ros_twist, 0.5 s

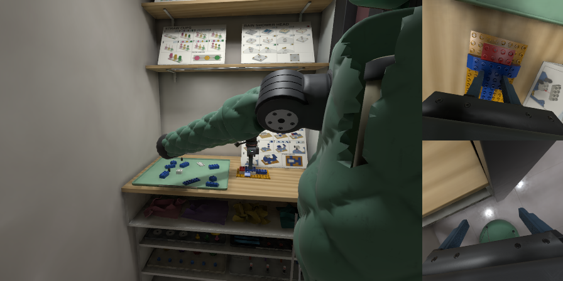R 422 -62 25, 34 0 -94, 0 -100 0, 110. L 683 400 51, 1 0 -100, 99 17 1, 38. Base. Camera -505 241 472, 92 31 -22, 32 -95 0

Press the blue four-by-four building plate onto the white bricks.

right_twist: {linear: {x: 0.000, y: -0.001, z: 0.000}, angular: {x: 0.00, y: 0.00, z: 0.00}}
right_gripper: {position: 0.110}
left_twist: {linear: {x: 0.002, y: -0.001, z: -0.010}, angular: {x: 0.00, y: 0.00, z: 0.00}}
left_gripper: {position: 0.038}
cmd_vel: {linear: {x: 0.000, y: 0.000}, angular: {z: 0.000}}
